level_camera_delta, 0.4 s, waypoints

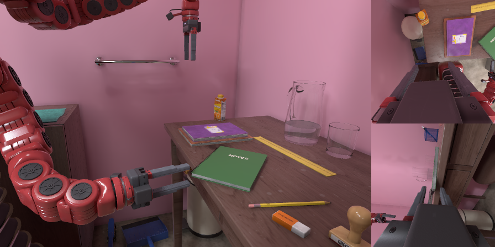R -2 289 522, 89 -1 46, 1 100 0, 36. L 17 8 997, 0 100 0, 28 0 -96, 80. Camera 297, 0 28 96, 100 0 0

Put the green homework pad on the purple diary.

R519502510499500501500 L500500500
